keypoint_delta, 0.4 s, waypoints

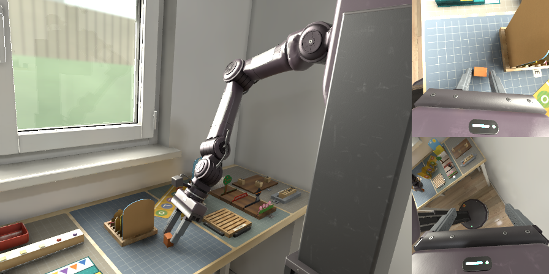R 741 17 653, -32 84 43, 93 19 32, 110. L -61 457 696, -44 85 -29, -55 0 84, 39. Base. Camera 486, 2 23 97, 100 -9 0

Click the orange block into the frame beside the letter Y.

R500500500 L499500500513501481488500520 B500500500
